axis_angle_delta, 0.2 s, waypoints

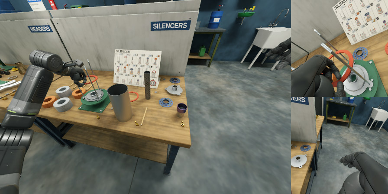R 591 -310 371, 14 40 -91, 94 -34 0, 96, tips 15 -12 123, 21 106 124, 4 106 125, -13 107 122, -28 104 102. L 576 507 193, 8 2 -100, -95 -31 -8, 0, tips 18 -35 106, 19 -56 109, 7 -45 63, -10 -43 56, -21 -39 53. Base. Head 14 30. Camera 170 22 506, 74 20 -64, 23 -97 -4

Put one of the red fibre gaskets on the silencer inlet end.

right position: 0.0 0.0 0.0
left position: 0.0 0.0 -3.9; rotation: 0.23 -0.97 0.03 1.5; gripper: 0.0; thumb: 0.1 -0.9 -0.5; index: 0.1 1.1 -0.7; middle: 0.0 0.0 0.1; ring: 0.0 0.0 -0.1; little: 0.1 0.0 0.0
base: 0.0 0.0 0.0
